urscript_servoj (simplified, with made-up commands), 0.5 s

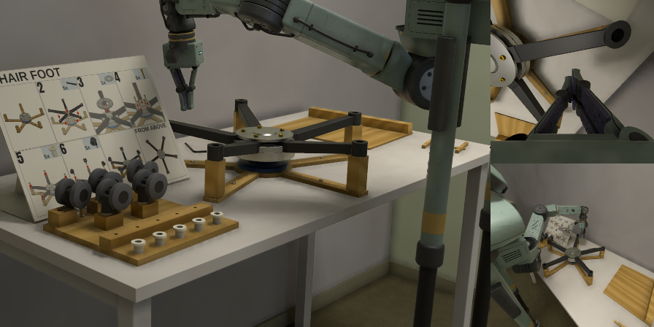R joints -53 115 102 78 57 86 -134, 786 122 142, -6 -9 -99, 91 41 -9, 0. Torso joints 600. Base. Camera -558 1474 513, 63 -73 -26, -75 -66 3
servoj([-0.9244, 2.0088, 1.7816, 1.3556, 0.9923, 1.4966, -2.3447])
rq_move(255)
set_torso([0.600])
set_base([0.000, 0.000, 0.0000])

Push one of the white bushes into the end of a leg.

servoj([-1.1891, 1.9134, 1.5631, 1.5647, 1.2265, 1.5758, -1.9779])
set_base([0.000, 0.000, 0.0004])
